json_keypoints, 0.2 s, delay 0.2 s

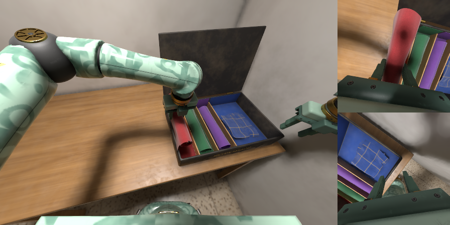R 386 -462 168, 17 0 -99, -50 -86 -8, 49. L 463 -33 159, 18 6 -98, 23 -97 -1, 42. Base. Head 0 50. Camera 168 0 529, 64 0 -77, 0 -100 0
{"right": {"points": [366.2, -461.1, 286.6, 403.7, -431.7, 171.1, 369.1, -491.6, 165.5]}, "left": {"points": [441.1, -40.1, 277.0, 469.5, -63.7, 158.7, 455.5, -3.3, 159.6]}, "base": [0.0, 0.0, 0.000], "head": [-0.001, 0.872]}

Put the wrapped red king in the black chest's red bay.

{"right": {"points": [366.2, -461.1, 286.6, 403.7, -431.6, 171.2, 369.1, -491.5, 165.5]}, "left": {"points": [446.5, -63.8, 260.3, 474.5, -86.8, 142.1, 461.8, -28.7, 142.8]}, "head": [-0.004, 0.872]}
